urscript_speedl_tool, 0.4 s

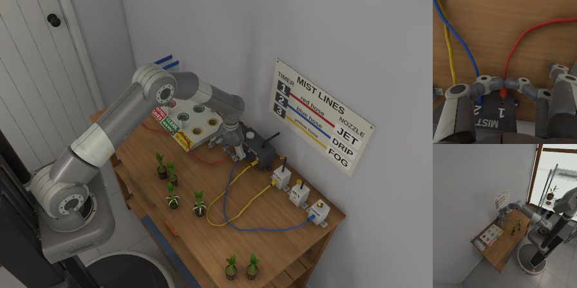R 63 1227 968, 3 100 -4, -65 5 76, 0, tips 0 -14 158, 30 95 176, 0 9 160, -30 95 176. Camera 1258, 0 77 64, 100 0 0

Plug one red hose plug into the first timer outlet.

speedl(in_tool([-0.030, 0.000, -0.004, 0.00, 0.00, 0.00]), a=5)
rq_move(255)
set_thumb([0.000, 0.005, -0.004])
set_index([0.000, 0.001, -0.003])
set_middle([0.000, -0.008, -0.006])
set_ring([0.000, 0.000, 0.000])
